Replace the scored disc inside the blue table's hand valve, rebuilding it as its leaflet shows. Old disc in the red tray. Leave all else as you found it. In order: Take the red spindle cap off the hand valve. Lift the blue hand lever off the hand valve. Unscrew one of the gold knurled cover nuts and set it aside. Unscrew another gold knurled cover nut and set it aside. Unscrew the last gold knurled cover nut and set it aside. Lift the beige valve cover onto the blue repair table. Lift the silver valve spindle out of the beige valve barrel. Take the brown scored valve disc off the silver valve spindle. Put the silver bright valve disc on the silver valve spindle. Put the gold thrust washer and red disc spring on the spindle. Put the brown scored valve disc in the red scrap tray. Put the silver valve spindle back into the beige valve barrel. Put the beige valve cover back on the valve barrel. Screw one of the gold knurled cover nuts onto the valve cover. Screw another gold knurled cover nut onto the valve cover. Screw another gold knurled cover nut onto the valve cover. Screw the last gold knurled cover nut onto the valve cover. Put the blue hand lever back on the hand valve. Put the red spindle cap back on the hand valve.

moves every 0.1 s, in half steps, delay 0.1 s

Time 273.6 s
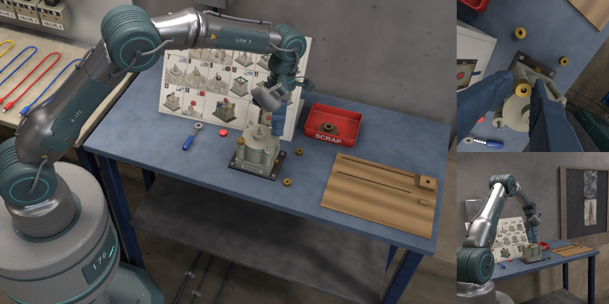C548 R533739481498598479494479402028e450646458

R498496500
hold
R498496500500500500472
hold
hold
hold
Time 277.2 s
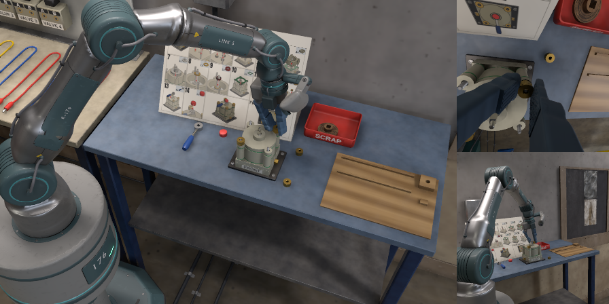C548 R535740483516598489581480445018e443639454

hold
hold
hold
R500500496500500498510
hold
hold
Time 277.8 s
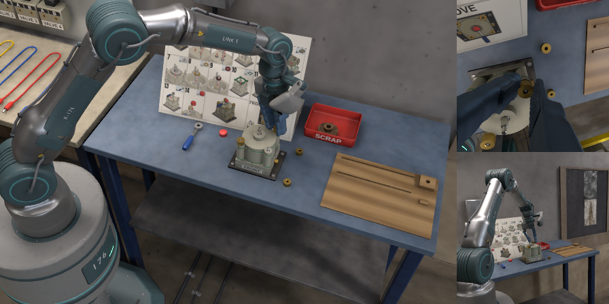C548 R535740482514598485566480428019e445640456

R494500498498500500500
R496498500498494500500
R500490498500478500500
R504486500500452500500
R506488504500416500500
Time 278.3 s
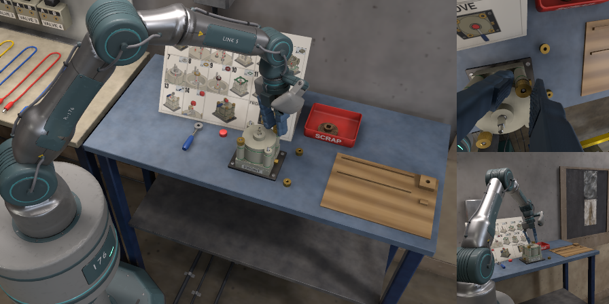C548 R536739482515598486571479432028e444640455

R505494512500392500500
R501496514502386500500
R497496514502386500500
R495496514502386498500
R493496514502386498500
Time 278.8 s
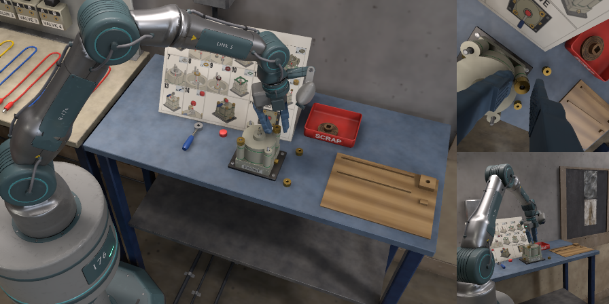C548 R537738485520598503597480514028e442637451

R488496511502386500500
R486496509502386500500
R484496507502384500500
R482496505500380500500
R482498503500380500500
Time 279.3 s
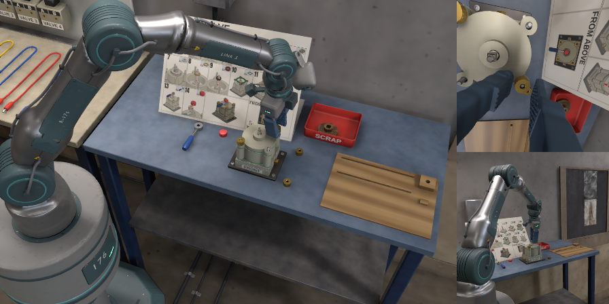C548 R534738487508598519538480590028e445638448

R482496499502380500500
R482498493502382502500
R483496489502382502500
R485496489500380500500
R487496487500380500500
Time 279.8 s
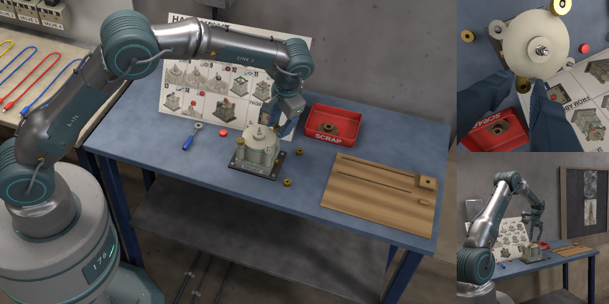C548 R531738487487598516438479576028e452645450

R491498484500382500500
R495498482500382500500
R497496484500382500500
R499498484498386500500
R503506488498404500500
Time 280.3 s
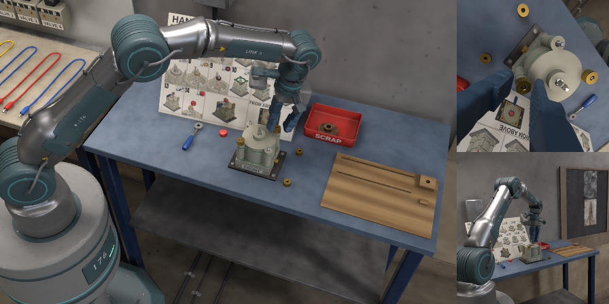C548 R529738483480598496404480481028e455649454

R506512494500428500500
R504508496500462500500
hold
R496496498500498500500
R496496500500500500500
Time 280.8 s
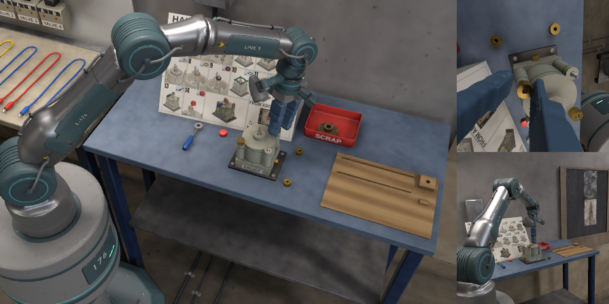C548 R531740482485598486428479434028e455650457

hold
R498496500500500500471
R498498498500500500500
hold
hold
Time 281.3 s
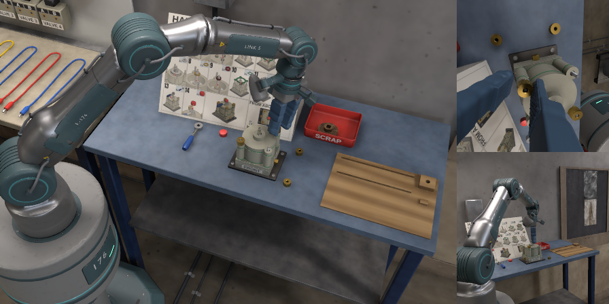C548 R531740482484598486428479434028e455650457

hold
hold
R496496498500512500500
R492496502500552500500
R492496506500594498500
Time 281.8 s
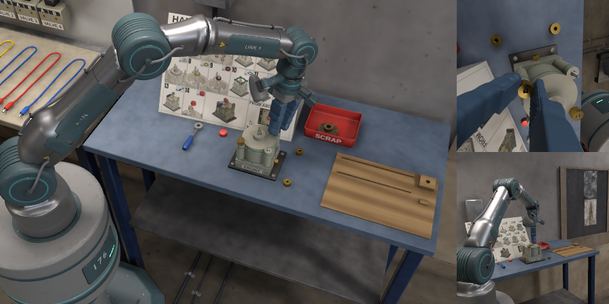C548 R531740482484598486426479436018e455650457

R492496510500614500500
R494496510500618500500
R499496512500618500500
R503498512500618500500
R504498510500618500500
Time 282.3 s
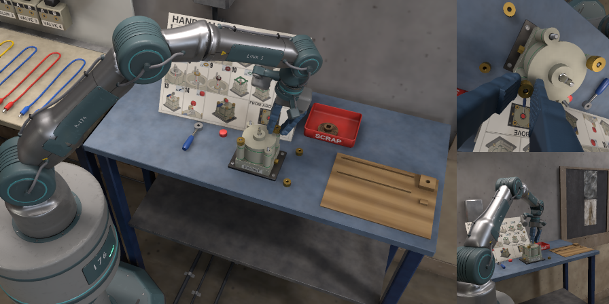C548 R530740484480598505405479525018e455649452

R508498510500616500500
R510498508500616500500
R512498505500618500500
R512498501498618500500
R514498499498618500500
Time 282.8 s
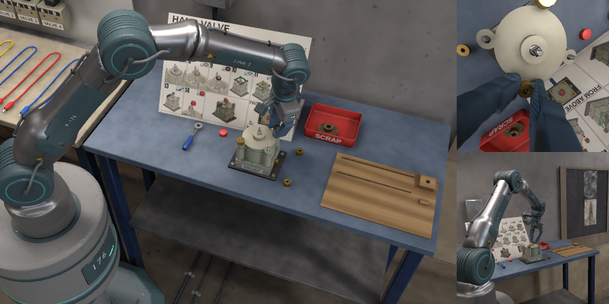C548 R532740487495598520476479595018e450642448

R514500495500618500500
R514500493500616498500
R512500489498614498500
R509500488498612498500
R507500486500612500500
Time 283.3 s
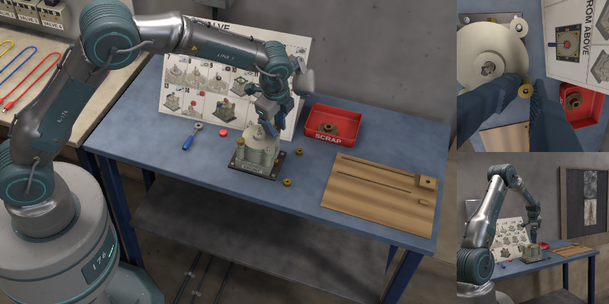C548 R535740486515598514571480567018e443637449

R505500486500612500500
R503500484498614498500
R499500484498616498500
R497500484498618500500
R495500484498612500500
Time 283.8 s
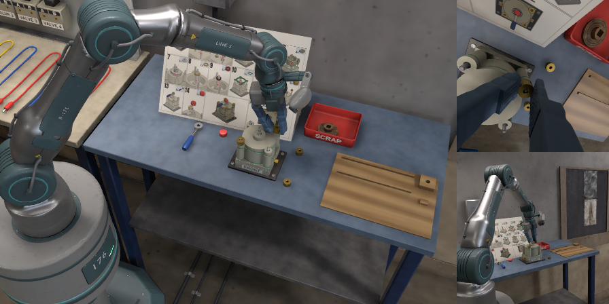C548 R536740484520598494594480473018e442638453

R495500488498574498500
R498500492498530498500
hold
hold
R500500494498498498510
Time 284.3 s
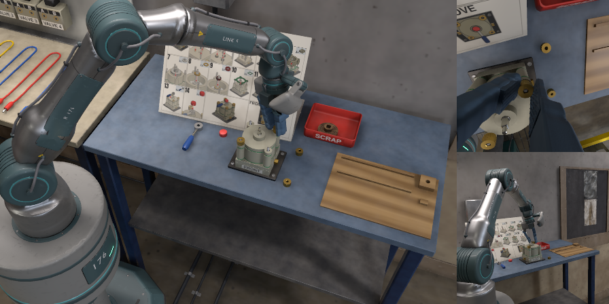C548 R535740482514598485566480427018e445640456

hold
hold
R496502500
R496502500500498500500
R500494500500486500500
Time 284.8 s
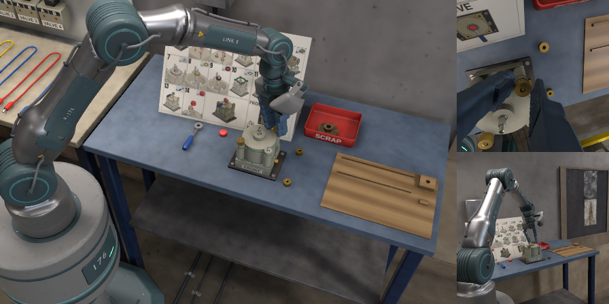C548 R535740481514598485566479428027e445640456

R504488498500466500500
R504488504500432500500
R504492508500402500500
R503494512500386500500
R501496514500384498500
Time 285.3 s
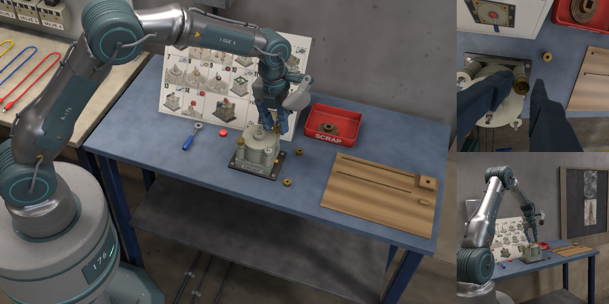C548 R537738483519598492591480464028e443638454

R497496514502386498500
R493496514502386500500
R491496512502386500500
R488496511502386500500
R484496509502386500500
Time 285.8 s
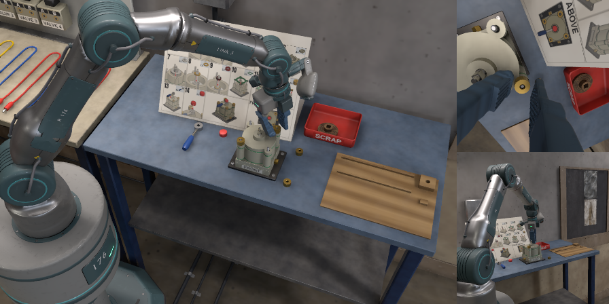C548 R536738486516598512578480560028e442637450

R484496507502382500500
R482498503502380500500
R482496499502380500500
R480496495500382500500
R482496493500382500500
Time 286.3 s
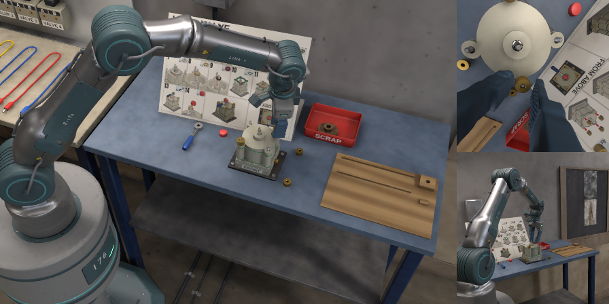C548 R533738488497598520485479597028e448641449

R484498491500380502500
R487496487500380502500
R491496484500382500500
R491496484500382500500
R495498484500380500500
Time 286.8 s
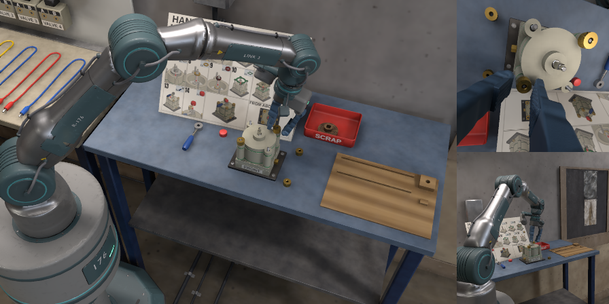C548 R530738485481598507408480533028e454648452

R499498482500382502500
R503502486500394502500
R506508490500414500500
R504510494500446500500
R500504496498478498500
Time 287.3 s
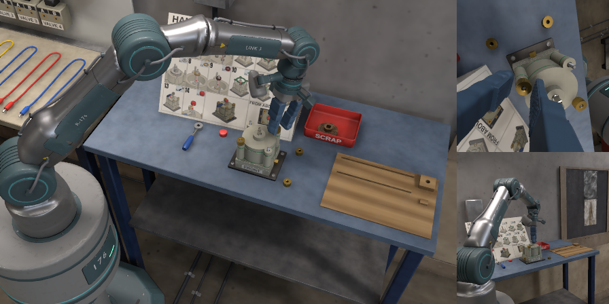C548 R530739482483598488422479442028e455650456

hold
R496496500500500500500
hold
R498498498500500500472
hold
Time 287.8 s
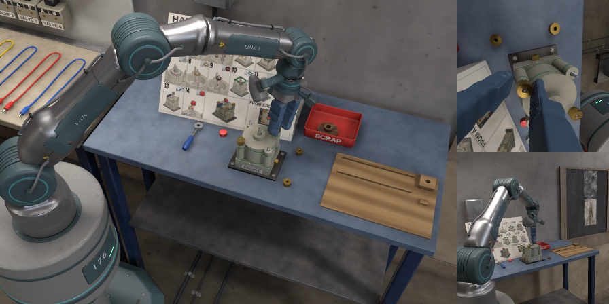C548 R531740482484598486428479434028e455650457

hold
hold
R496496498
R494496500500530500500
R492496504500576500500
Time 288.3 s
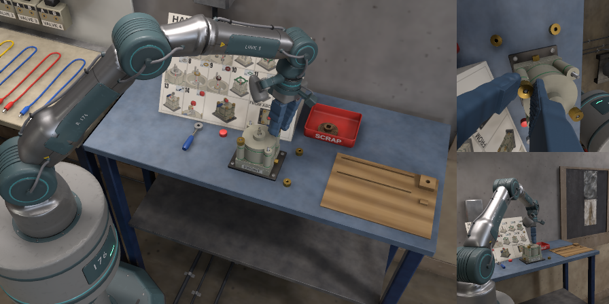C548 R531740482484598486428479434018e455650457

R492496508500608500500
R494496510500618500500
R497496512500618498500
R501496512500618498500
R505496512500618500500
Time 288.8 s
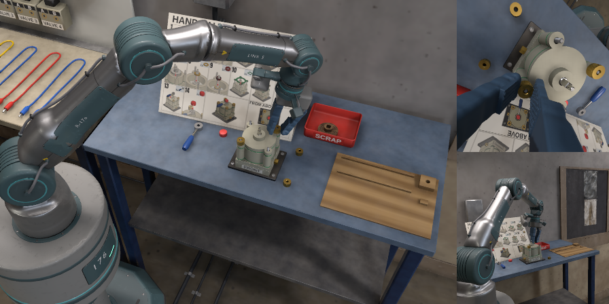C548 R530740484479598503403479514018e456650453

R506496510500618500500
R510496510500618500500
R512498505500618500500
R514498503500618500500
R514498501500616498500
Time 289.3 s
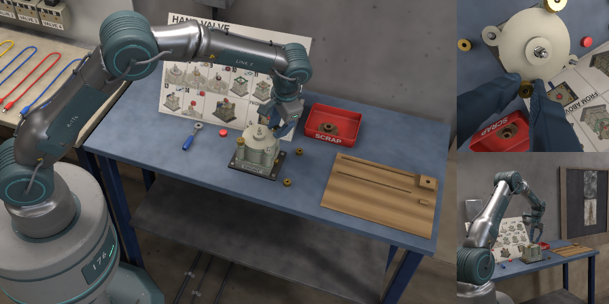C548 R531740487492598519467479592018e451643449

R514498497498616498500
R514498493498618498500
R514498491500618500500
R512498489500614500500
R509500488500612498500
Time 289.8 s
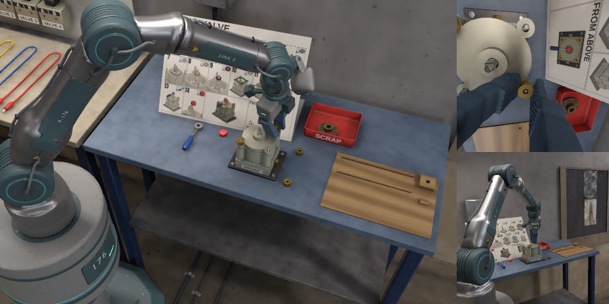C548 R534740486513598516565480574018e443637449

R507500486498612498500
R503500484498614498500
R499500486498618498500
R500500490498598498500
R502500494500554498500
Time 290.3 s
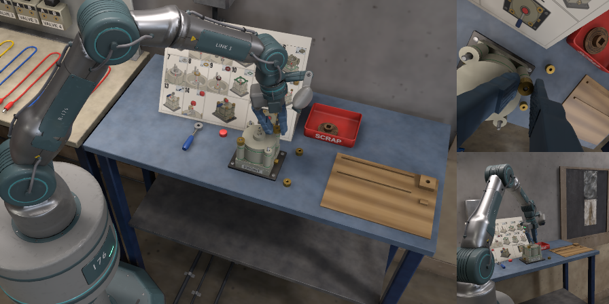C548 R536740483520598497597480483019e442637453

hold
hold
R502500498498502498510
hold
hold
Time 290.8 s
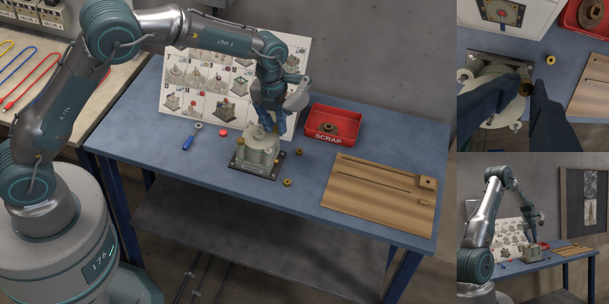C548 R535740483519598492590480461019e443638454

R498502498500500500500
R494502498
R496494498
R498484498
R500468498
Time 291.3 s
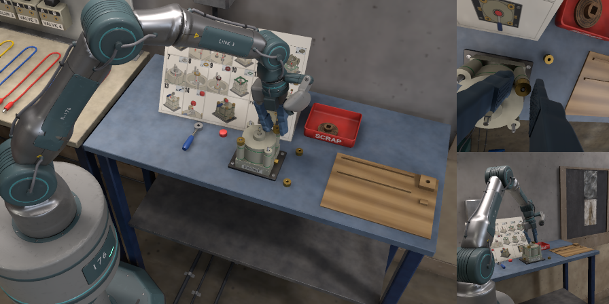C548 R536739483519598492590480461029e443638454

R500454498500494498500
R506448502500464500500
R518448509500428500500
R545464514500402500500
R563486519502390500500
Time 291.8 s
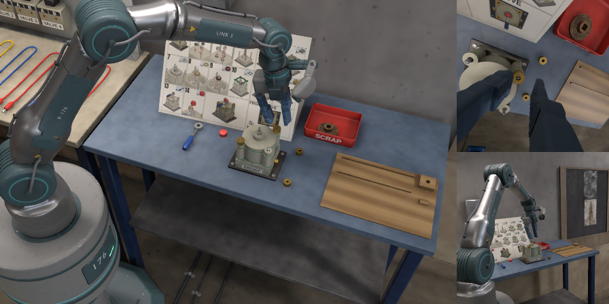C548 R538729484520598496597479485029e441636452

R561522519502386500500
R543546516502386500500
R519564513502386498500
R502574510502386498500
R494580506502386498500
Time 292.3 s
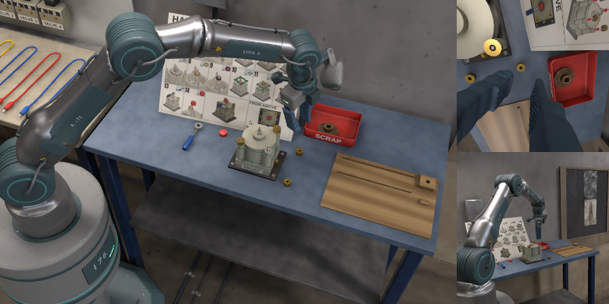C548 R551736488513598515564480574029e454647451

R490580502502388500500
R490572500502400500500
R490558498502416500500
R492532498502448500500
R494510498
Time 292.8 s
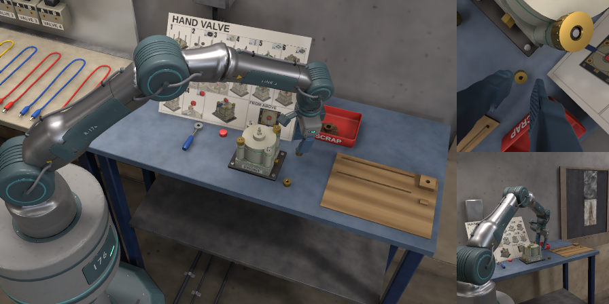C548 R550756489495598520479480596029e465661452

hold
R496496498500500500500
hold
hold
R498514496
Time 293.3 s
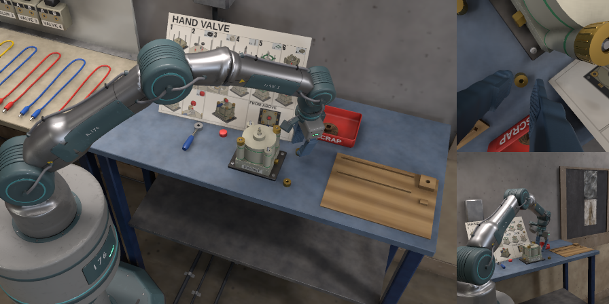C548 R549758489493598520470479593029e466663452

R498530496
R498534496
R498522498
R498510496
R498502494
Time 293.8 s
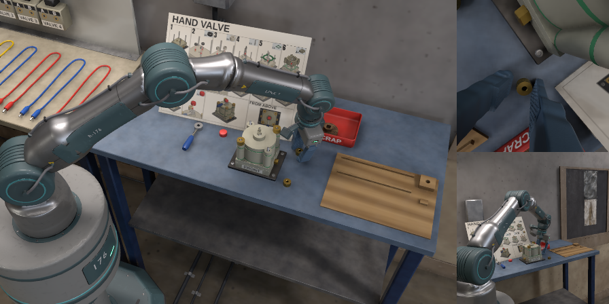C548 R549764489493598520470479593029e468665452

R498500494
hold
hold
R498500496500500500472
hold
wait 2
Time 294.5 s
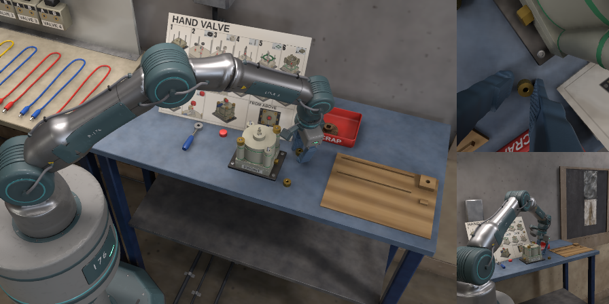C548 R549764488494598520470479593026e468665452

hold
hold
R496490498
R496478498
R496456498500480500500
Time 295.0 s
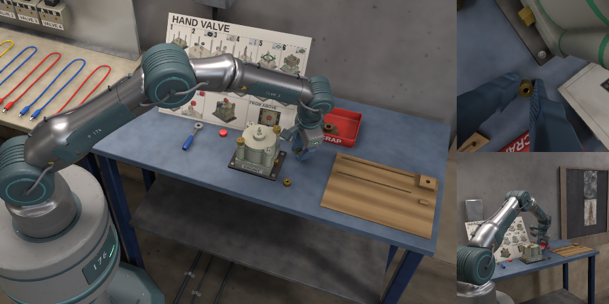C548 R549764488493598520470479593018e468665452

R492438496500446500500
R486426493500416500500
R481418489500402500500
R479414483500396500500
R477416477500394502500
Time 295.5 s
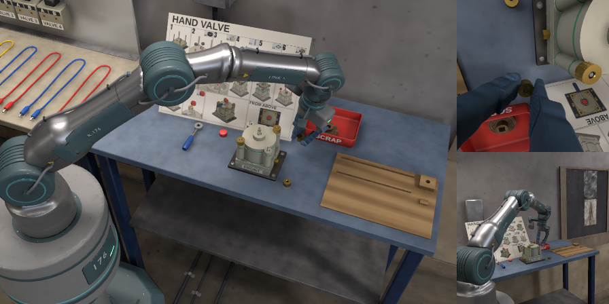C548 R547746486484598513421480558018e467664452

R471420471498394502500
R462426466498394502500
R452436458500394500500
R443454449500394500500
R439472441498394500500
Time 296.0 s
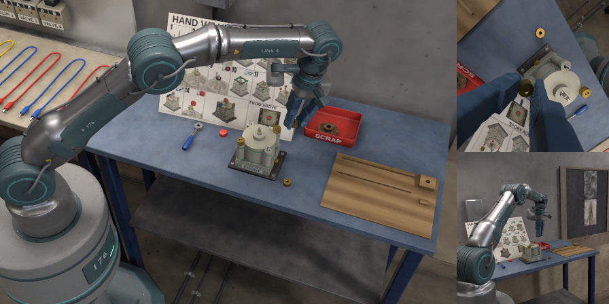C548 R539729477481598494407480468018e462657453

R437488441498394500500
R443500449498402500500
R456512460498414500500
R475514475498438500500
R489506488
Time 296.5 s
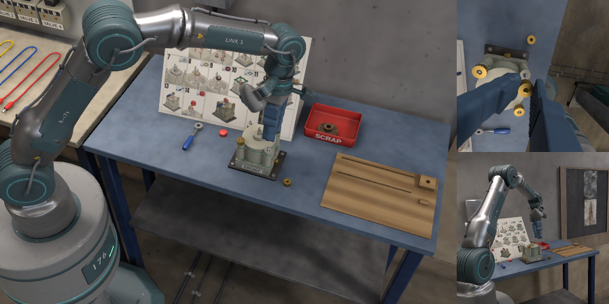C548 R525728465493598481464479409018e444638449

R496498496500494500500
hold
R496496500500500500500
R498506498
R500526496
R500536494
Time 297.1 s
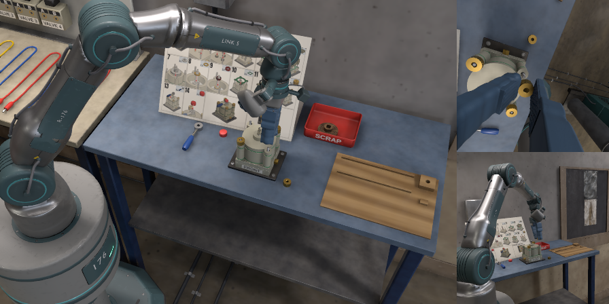C548 R525730464494598480471479407018e442637449

R498530496
R498518498
R496514500
R498510500
hold
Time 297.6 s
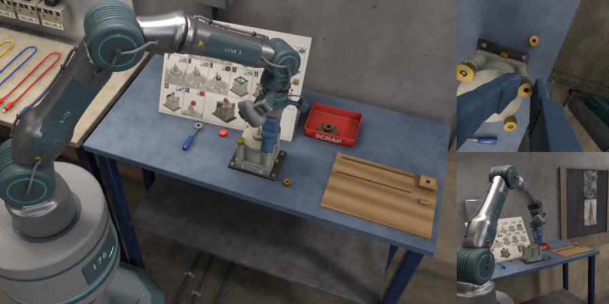C548 R525737463494598480470479407018e445638449

R498498498
hold
hold
R496502498
R496506498500508500500
R494506502500548500500
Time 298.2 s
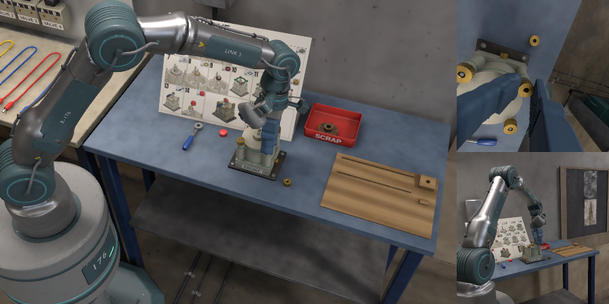C548 R525739463494598480470479407018e445639449

R490500504500592500500
R488500507500616500500
R490500508500622498500
R492500510500622498500
R497500512500620500500
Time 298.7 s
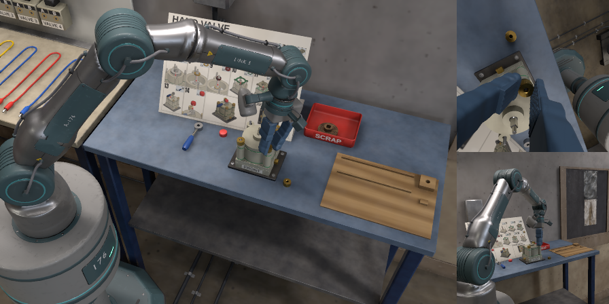C548 R523739465481598492409479463018e449642447

R499500512500620500500
R501500512500622498500
R505500512500622500500
R506500510500620500500
R508500508500620500500
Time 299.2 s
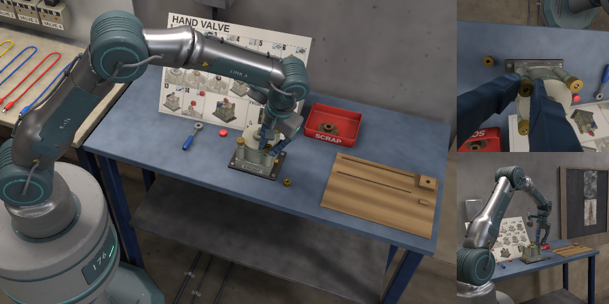C548 R524739468484598514426479564018e448640442

R510500506500620500500
R512502503500620500500
R512502501498620500500
R512502497498620500500
R512502495500620500500
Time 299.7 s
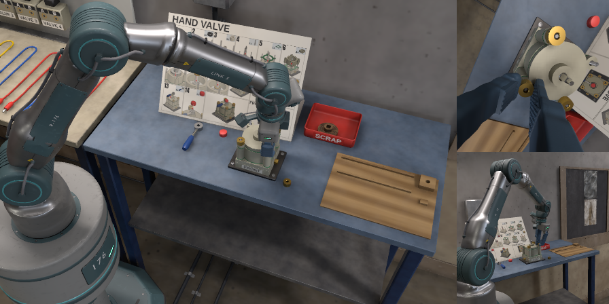C548 R527739469505598520523479595018e441634440

R510502494500616500500
R508502492498612500500
R506502490498608500500
R503502488500608500500
R501502488500610498500
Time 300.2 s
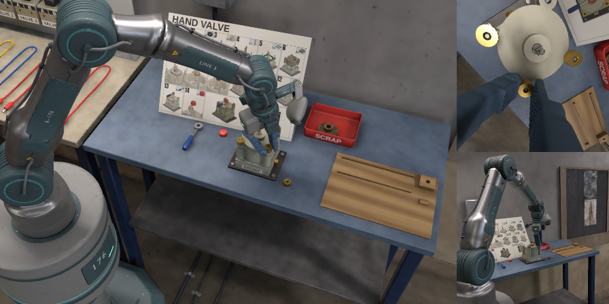C548 R529739467519598506594480529018e435630442

R499502486498610498500
R497502488498590500500
R498502492500548500500
R500502496
hold
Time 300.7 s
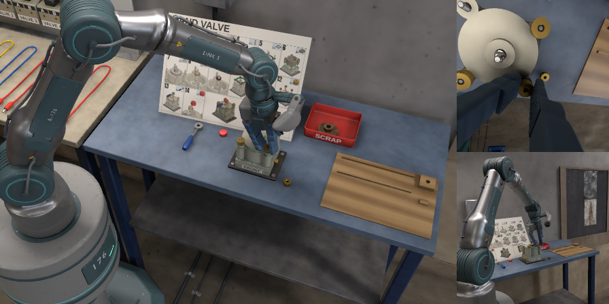C548 R529739465519598492590480461018e436631445

hold
R500502498500498498511
hold
hold
hold
R498496498498492500500
